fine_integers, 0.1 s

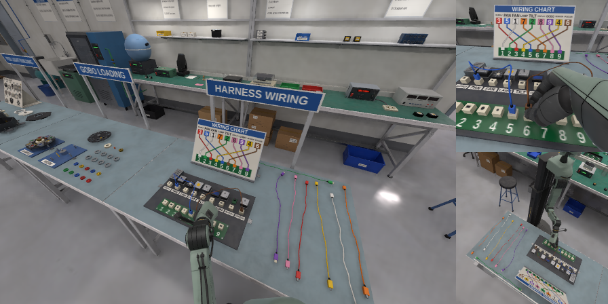R 472 -282 860, 55 6 -83, 13 -99 2, 0, tips 19 45 149, 22 70 151, 8 54 76, -13 52 67. Base. Head -49 39. Camera 87 -65 1584, 52 -58 -63, -75 -66 0
47153,-28189,85963,-29780,-2033,-9049,0,1917,4539,14854,2241,6996,15063,802,5420,7588,-1343,5188,6739,0,0,0,-8465,6795

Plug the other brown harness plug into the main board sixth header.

47129,-28183,85992,-29781,-2033,-9046,0,2211,6605,14063,2522,4907,14269,801,5420,7576,-1342,5197,6741,-4,0,0,-8480,6797
